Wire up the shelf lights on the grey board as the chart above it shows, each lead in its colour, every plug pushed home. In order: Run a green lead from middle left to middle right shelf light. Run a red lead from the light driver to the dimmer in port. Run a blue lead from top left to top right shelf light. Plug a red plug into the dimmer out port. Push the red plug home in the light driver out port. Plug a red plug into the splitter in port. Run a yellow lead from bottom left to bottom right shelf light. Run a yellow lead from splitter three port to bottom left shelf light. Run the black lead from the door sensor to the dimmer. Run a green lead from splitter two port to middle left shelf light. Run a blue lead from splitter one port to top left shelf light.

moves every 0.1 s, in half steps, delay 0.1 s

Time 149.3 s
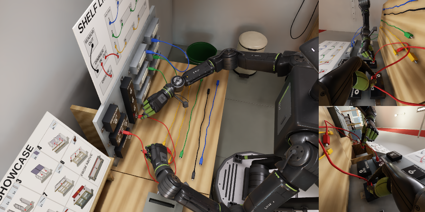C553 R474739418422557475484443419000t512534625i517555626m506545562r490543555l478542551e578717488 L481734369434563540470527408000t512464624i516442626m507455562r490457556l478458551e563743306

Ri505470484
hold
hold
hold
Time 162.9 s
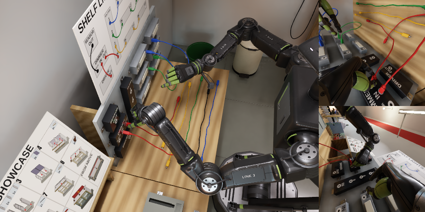C553 R500706436412545487476433430009t514530624i515564626m506544574r490540566l479539559e600694515 L464718395428569495473466410005t512467625i516440626m507455562r490457556l478458551e537712334

Lt502505499i499495499m500501508r500502507l501502506
Lt501500500m500500506r500501504
Li500501500m500500506l500500503
L504496499m500501503r500500502l500500502
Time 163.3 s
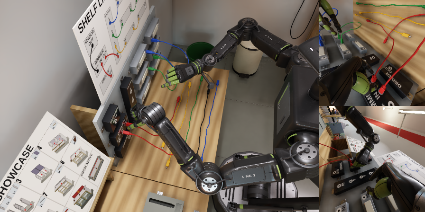C553 R500706436412545487476433430009t514530624i515564626m506544574r490540566l479539559e600694515 L464718395428569495473466410016t515475624i515431625m507456570r490460562l479460557e537712335

L509494497m499500502r500500502l500500502
L517490497m499500502l501501502
R504496499 L529482497r500500502
R511494498502502500500 L541476494502498498500t500495500i500505500r500500502
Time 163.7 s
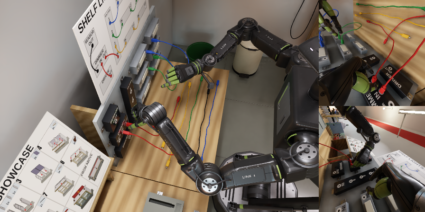C553 R500706436412545487476433430009t514530624i515564626m506544574r490540566l479539559e600694515 L466717394428569495473466410015t515474625i515432625m506457573r490460564l478461559e537712333

R526492492502508500500 L555476485507496495500
R545488487504516501500 L567482472509492491500t500498500i500502500
R564484482506522501500 L579488460514488488500t501491498i501508498m500500499r500500499
R575486476508526499500t501499500i500501500e495456493 L587492451519486485500t500498500i500502500m500500501r501500500
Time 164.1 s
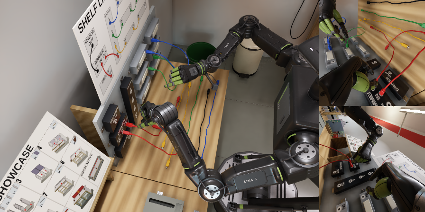C553 R507705435411545496470434431009t514530624i515564626m506544574r490540566l479539560e602688516 L479712390431572496476472407009t515470625i515436625m506457574r490460566l479461559e540716325

R570500469511524496500e479458482 L580500442521486485500t501490497i501509497m500500499r500500499l500500499
R557516459515518492500e460466469 L565510433525488486500t500503501i499497501m500500501r500500501l500500501
R539540447521512485500e441474452 L547522420528492490500
R524560437522508479500e427480438 L533532410529494495500l500500501
